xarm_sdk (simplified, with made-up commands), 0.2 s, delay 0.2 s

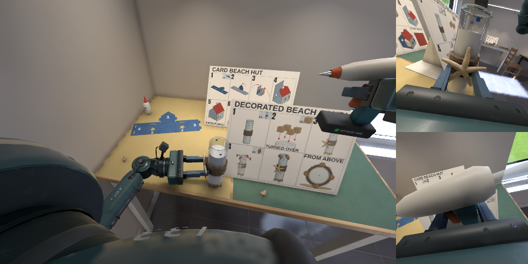R 539 -154 392, 87 24 -43, 26 -96 0, 55. L 400 157 104, 49 -87 -4, -87 -49 1, 45. Base. Camera 104 36 566, 65 32 -69, 44 -90 0
right.set_servo_cartesian([538.7, -154.2, 392.3, 179.5, -64.3, 15.7])
right.set_gripper_position(426)
left.set_servo_cartesian([399.7, 156.6, 104.1, 160.4, -87.8, -41.3])
left.set_gripper_position(348)
base.move(0.0, 0.0, 0.0)

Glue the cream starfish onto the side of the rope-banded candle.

right.set_servo_cartesian([538.3, -154.1, 393.2, 179.6, -64.4, 15.6])
right.set_gripper_position(407)
left.set_servo_cartesian([399.5, 156.7, 104.3, 160.7, -87.8, -41.6])
left.set_gripper_position(433)
base.move(-0.1, 0.1, 0.0)
